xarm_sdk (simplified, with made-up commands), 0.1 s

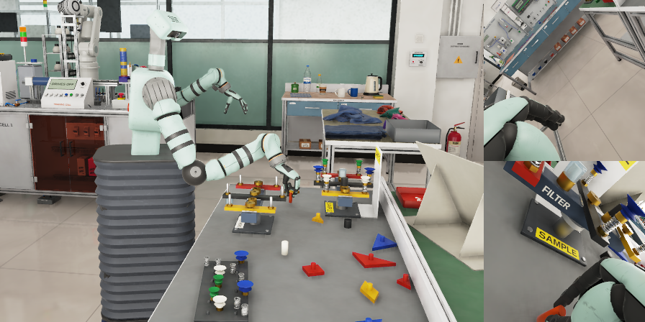R 508 -354 841, 0 0 -100, 70 -72 0, 1, tips 13 29 104, 13 49 105, 5 37 61. L 400 412 1038, 0 0 -100, -98 17 0, 81, tips 13 10 103, 18 -89 104, 3 -90 105. Base. Camera 79 -2085 1382, 14 96 -23, 99 -14 1
right.set_servo_cartesian([507.6, -354.1, 841.1, -180.0, -0.2, 44.1])
right.set_gripper_position(11)
right.move_thumb(12.8, 28.9, 103.9)
right.move_index(13.3, 48.5, 104.9)
right.move_middle(5.2, 36.5, 60.9)
left.set_servo_cartesian([400.3, 411.6, 1038.4, -180.0, 0.0, -100.0])
left.set_gripper_position(850)
left.move_thumb(12.7, 10.3, 103.3)
left.move_index(17.8, -89.0, 104.3)
left.move_middle(3.4, -89.5, 105.2)
base.move(0.0, 0.0, 0.0)

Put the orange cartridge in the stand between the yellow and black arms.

right.set_servo_cartesian([503.3, -355.5, 876.7, -180.0, -0.1, 44.1])
right.set_gripper_position(0)
right.move_thumb(13.7, 40.7, 99.8)
right.move_index(15.1, 38.3, 100.8)
right.move_middle(5.2, 36.5, 57.9)
left.set_servo_cartesian([400.3, 411.6, 1038.5, -180.0, 0.1, -100.0])
base.move(0.1, 0.0, 0.0)
